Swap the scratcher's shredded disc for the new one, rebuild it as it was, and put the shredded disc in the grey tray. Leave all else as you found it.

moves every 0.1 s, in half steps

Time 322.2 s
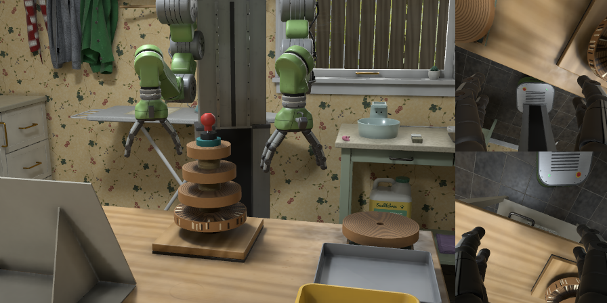C514 R447595629500600500599500513126t518426647i518574647m482574647r482426647e461559700 L542595584500600500401500487126t518574647i518426647m482426647r482574647e552548659

R502498502 L502498502
R502504502 L502504502
R502518502e500520498 L502518502e500518498
R500534502e500536498 L500534502e500536500
R500546502e500546498 L500546502e500544500
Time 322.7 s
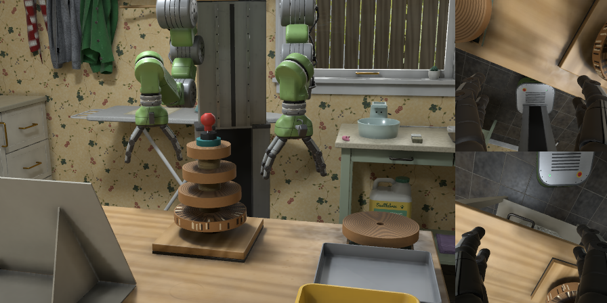C514 R447600629500600500599500513126t518426647i518574647m482574647r482426647e461563700 L542600584500600500401500487126t518574647i518426647m482426647r482574647e552552659

R500548502e500548500 L500546502e500544500
R502542502e500544498 L502542502e500544500
R502532502e500536498 L502532502e500540498
L502514502
R500502502
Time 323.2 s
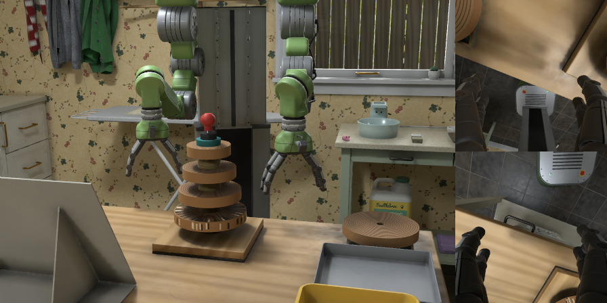C514 R447609629500600500599500513126t518426647i518574647m482574647r482426647e461573700 L542609584500600500401500487126t518574647i518426647m482426647r482574647e552562659

hold
hold
R502498502
hold
B501504497
B503513491
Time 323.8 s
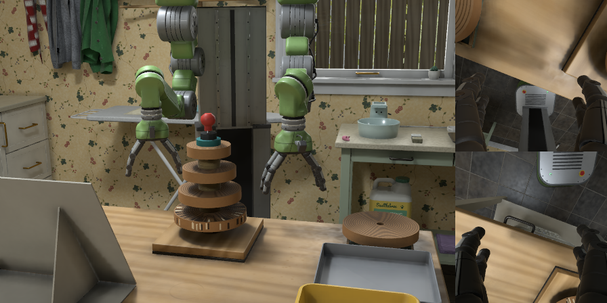C514 R447609629500600500599500513126t518426647i518574647m482574647r482426647e462573700 L542609584500600500401500487126t518574647i518426647m482426647r482574647e552562659

L504500503 B506524483
B508534476
B510542471
B513549466
B515555461
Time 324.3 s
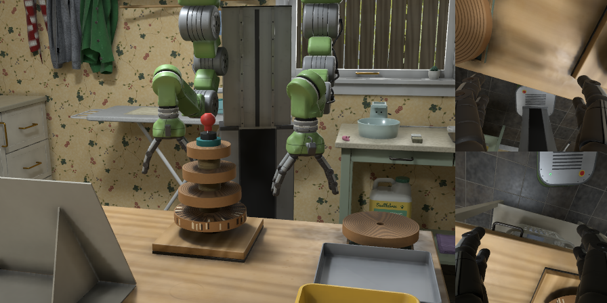C514 R460609633500600500600500502126t518426647i518574647m482574647r482426647e479573702 L550609578500600500400500498126t518574647i518426647m482426647r482574647e566562652

B516559457
B516561456
B516561456
B516560458
B515556460
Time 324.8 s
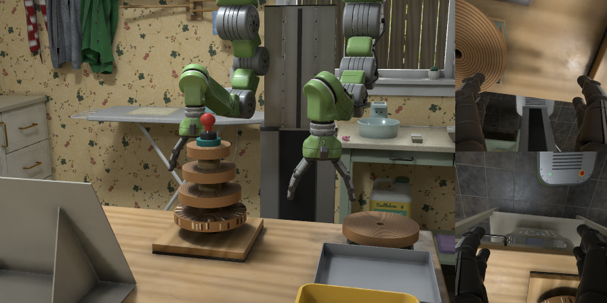C514 R479609636500600500599500485126t518426647i518574647m482574647r482426647e509573701 L558609567500600500401500515126t518574647i518426647m482426647r482574647e586562638

B513550464
B511544469
B509536475
B506525482
B503514489
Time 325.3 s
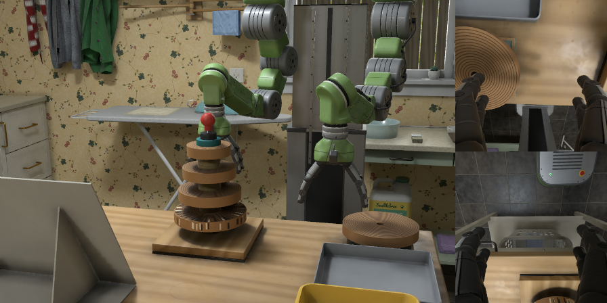C514 R491609636500600500597500476126t518426647i518574647m482574647r482426647e529573697 L563609560500600500403500524126t518574647i518426647m482426647r482574647e599562627

hold
hold
hold
hold
hold
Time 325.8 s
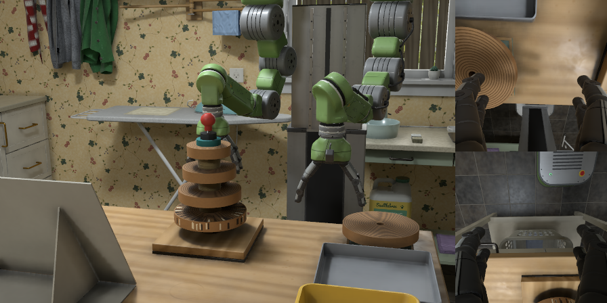C514 R490609637500600500597500475126t518426647i518574647m482574647r482426647e530573697 L562609560500600500403500525126t518574647i518426647m482426647r482574647e599562626

hold
hold
hold
hold
R498486486500516500500t500501500i500499500m500499500r500501500 L502492523491520490500t500499500i500501500m500501500r500499500
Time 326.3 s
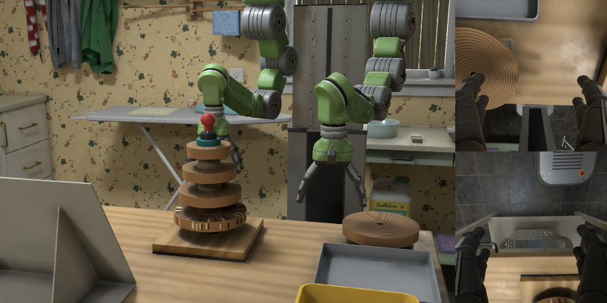C514 R491609637500600500597500475126t518426647i518574647m482574647r482426647e530573697 L562609560500600500403500525126t518574647i518426647m482426647r482574647e599562626

R499468467498534500500t500507500i500494500m500494500r500506500 L507488544481540483500t500493500i500507500m500507500r500493500
R501446447493542503500t500512500i500488500m500488500r500512500 L512484565472556475500t500488500i500512500m500512500r500488500
R501428433489540506500t500511500i500489500m500489500r500511500 L515478580466564472500t500489500i500511500m500511500r500489500
R501412423483524507500t500508499i500490499m500490499r500510499 L519474592459560481500t500491500i500511500m500511500r500489500
R502402417478506511500t500506500i500489500m500489500r500511500e483450455 L521474593454546498500t500494500i500511500m500511500r500489500e539532573
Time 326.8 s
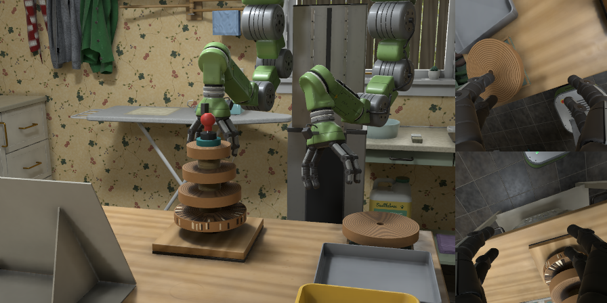C514 R490591618495599491584499446101t518441647i518558647m482558647r482442647e525564687 L566603579510593464431533565101t518559647i518442647m482442647r482558647e607571652

R502400415475496514500t500505500i500489500m500489500r500511500e485454455 L522474577462518524500t500496500i500511500m500511500r500489500e593550611
R500400413473494516500t500506500i500488500m500488500r500512500 L521480558469492552500t500495500i500511500m500511500r500489500
R500398415473492516500t500507500i500489500m500489500r500511500 L514484537483470566500t500493500i500511500m500511500r500489500
R498400415475492514500t500508500i500489500m500489500r500511500 L507488519495458570500t500492500i500511500m500511500r500489500
R497404410478490513500t500508500i500488500m500488500r500512500 L502492511500454571500t500491500i500512500m500512500r500488500
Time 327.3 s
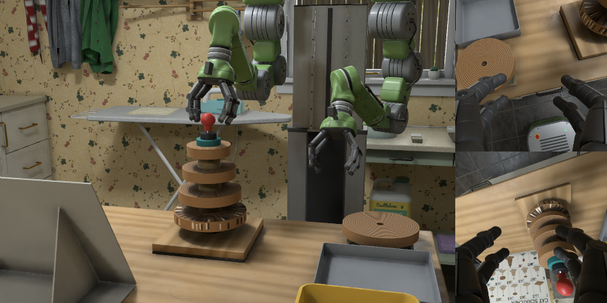C514 R489563594483594469587499451074t518451647i518541647m482541647r482459647e520554671 L568598590476579444410503543074t518549647i518459647m482459647r482541647e628582675

R495410410484488510500t500509500i500489500m500489500r500511500 L501492508502454571500t500491500i500512500m500512500r500488500
R495428410500484502500t500509500i500495500m500495500r500505500 L503492509501456567500t500491500i500512500m500512500r500488500
R496450412517482495500t500509500i500496500m500496500r500504500 L505494509502458563500t500492500i500505500m500505500r500495500
R497468420528480490500t500501500 L503496507502460561500t500489500i500505500m500505500r500495500
R497484433532480489500t500507499i500486497m500486497r500514497 L501496506500460559500t500488500
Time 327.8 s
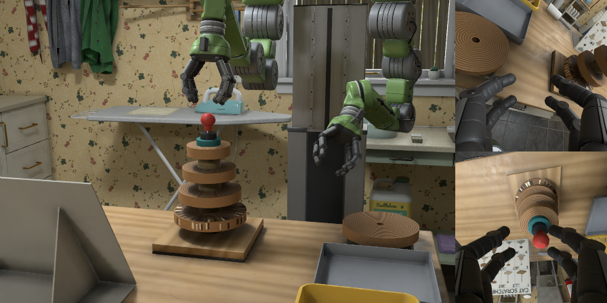C514 R488549572490597477593501464054t518462647i518533647m482533647r482467647e514532647 L568596591459562433413451508050t518536647i518470647m482470647r482530647e639584690

R495494444532482489500t500504500i500499500m500499500r500501500 L501494508500460559500t500496499i500510498m500510498r500490498
R495498457528486488500t500505500 L501494508500458563500t500499500i500501500m500501500r500499500
R497498469522488489500t500502500 L500496510501456567500t500496499i500504499m500504499r500496499
R498498486511492496500 L498494510501456567500t500497500i500497500m500497500r500503500
Rt500501500 L499494508502458563500
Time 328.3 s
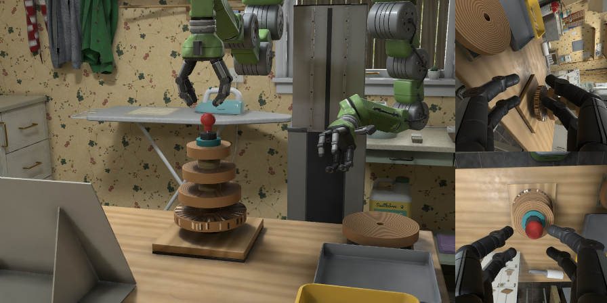C514 R488549561500600501597500475047t518468646i518531647m482531647r482469647e509512631 L568594592460538416459411480036t518527646i518476646m482476646r482524646e651583695

L499494508501464553500
L499496506500474536500
L497496504499486520500
hold
hold
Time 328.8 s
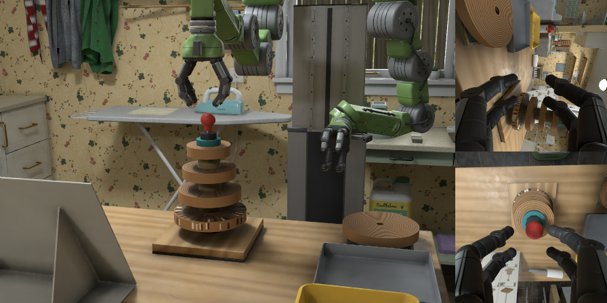C514 R488549561500600500597500475047t518468646i518531647m482531647r482469647e510512631 L568593593468527409491404475038t518528646i518473646m482473646r482527646e653584690

L502500502
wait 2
R501498504
R503498505 L501500504
R503498505
R501498504
L502498502
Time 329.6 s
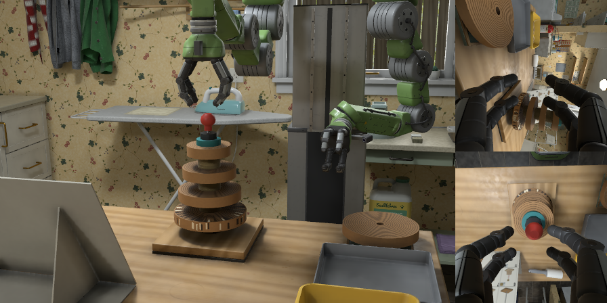C514 R488549562500600500597500475047t518468646i518531647m482531647r482469647e510512631 L568593593468527409491404474038t518528646i518473646m482473646r482527646e654584690

hold
R502504502t500505500i500495500m500495500r500505500
R504518501
R504530501t500505500i500495500m500495500r500505500
R504536499t500505500i500495500m500495500r500505500
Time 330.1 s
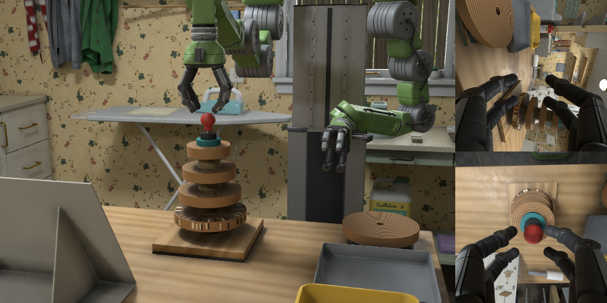C514 R488553562500600500597500475036t518474646i518526647m482526647r482474647e510516631 L568593593468527409491404474038t518528646i518473646m482473646r482527646e654584690

R504534499t500502500i500496499m500496499r500504499
R504528501t500510497i500485495m500485495r500515495
R504518503t500502499i500496499m500496499r500504499
R502506502t500508498i500489497m500489497r500511497
Rt500497502i500506503m500506503r500494503
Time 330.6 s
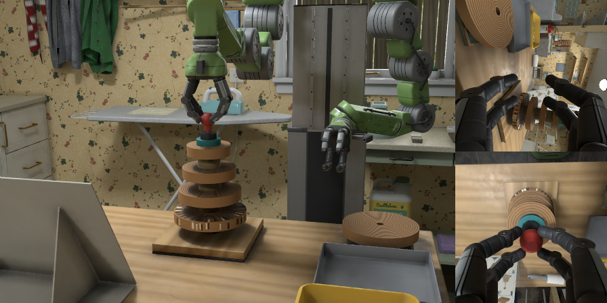C514 R489559561500600500597500475018t518482645i518516644m482515644r482485644e510522631 L568593593468527409491404474038t518528646i518473646m482473646r482527646e654584690

Ri500507503m500506502r500494502
Ri500509503m500508502
Ri500503501m500503501
Rt500499500i500500499
hold
R502498502
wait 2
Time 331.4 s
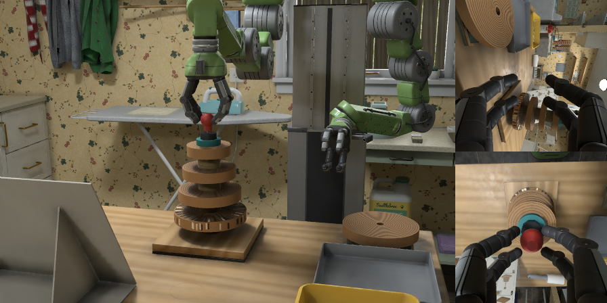C514 R489559561500600500597500475030t518477647i518523646m482522647r482478646e510522631 L568593593468527409491404474038t518528646i518473646m482473646r482527646e654584690

hold
Rt500505500i500496500m500494500r500504500
hold
Rt500505500i500496500m500494499r500504500
Rt500505500i500496500m500494499r500504500
Rt500501500i500501500m500495500r500504500
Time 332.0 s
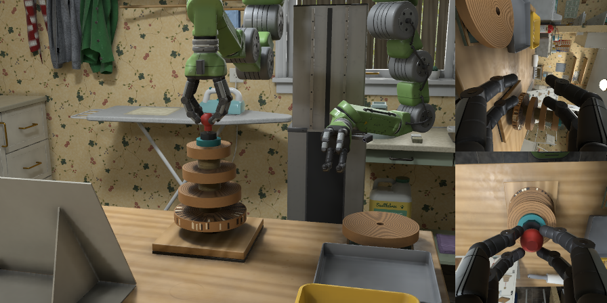C514 R489559561500600500597500475021t518483647i518520647m482515646r482483646e510522631 L568593593468527409491404474038t518528646i518473646m482473646r482527646e654584690

Ri500501500m500495500r500504500
Rt500499499m500495500r500504500
Rm500494499r500504500
Rm500493499r500504500
R499500504r500505500
Rm500493499r500505500
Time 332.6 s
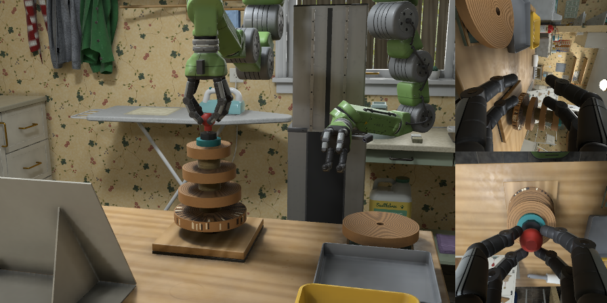C514 R489559561500600500597500475024t518481646i518521647m482512648r482488647e510522631 L568593593468527409491404474038t518528646i518473646m482473646r482527646e654584690

Rm500493499r500506500
Rm500492499r500507499
R499500504t500504499i500493498m500490496r500508496
Rt500513495i500480492m500477488r500521489
Rt500522490i500469485m500466478r500531480
Rt500523489i500467483m500464476r500533479
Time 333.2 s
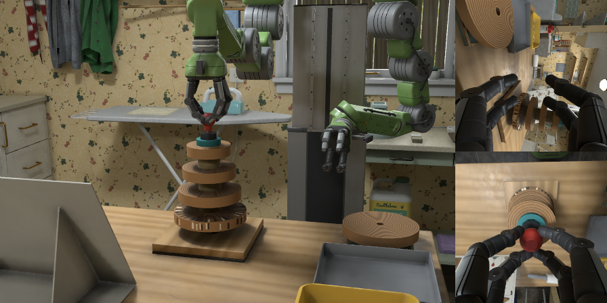C514 R489559560500600500597500475017t519484645i518517645m482507646r482496645e510522631 L568593593468527409491404474038t518528646i518473646m482473646r482527646e654584690

Rt499523489m500466478r500528482
Rm500467479r500527483
hold
Ri500468483
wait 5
R499492506t499523488m500468479r500526484
R499482506
R499470506
R501464506t499520491i500471486m500471483 L501498504500500500500
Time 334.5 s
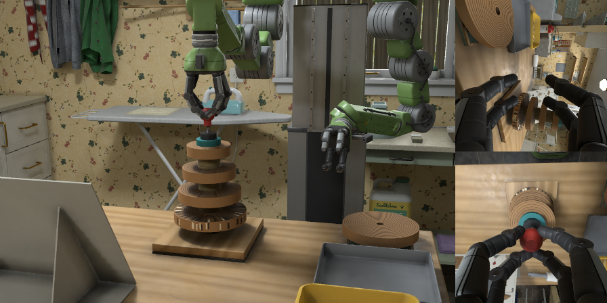C514 R489555561500600500597500475016t519485645i518517645m482506646r482496645e510519631 L568593593468527409491404474038t518528646i518473646m482473646r482527646e654584690

R501470504t499516493i500477490m500477488r500520489
R502476500
R500484500
Rm501477488
R502496502
